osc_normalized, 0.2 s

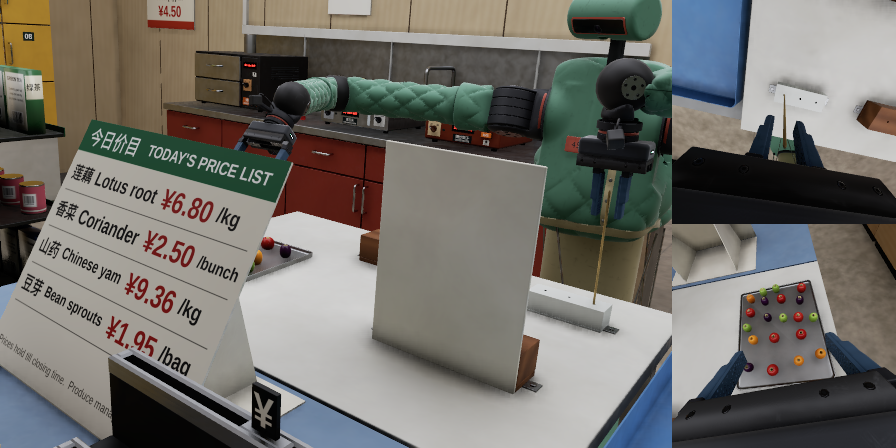R 765 -647 178, 70 -5 -71, -8 -100 0, 110. L 757 103 216, -2 3 -100, -17 -99 -3, 28. Base. Camera 1923 207 476, -84 -46 -28, -49 87 5

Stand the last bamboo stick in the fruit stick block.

[0.000, 0.000, 0.000, 0.000, 0.000, 0.000, -1.00, 0.000, 0.000, 0.000, 0.000, 0.000, 0.000, 1.00, 0.000, 0.000, 0.000]
